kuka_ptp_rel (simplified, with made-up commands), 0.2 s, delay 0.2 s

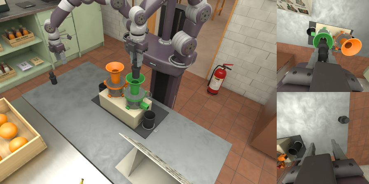R joints 32 35 30 68 0 48 -36, 456 -439 254, -1 2 -100, 6 -100 -2, 56. L joints -24 -14 27 114 -1 53 28, 308 78 416, 1 1 -100, 6 -100 -1, 30. Torso joints 830. Base. Camera 859 563 903, -56 -47 -68, -67 74 4

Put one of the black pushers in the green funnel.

R: PTP_REL {A1 0.73, A2 3.23, A3 -0.44, A4 -2.29, A5 0.00, A6 -0.53, A7 -0.73}
L: PTP_REL {A1 -0.04, A2 0.23, A3 0.60, A4 0.36, A5 0.00, A6 -1.22, A7 0.05}
L: GRIP(20.6)
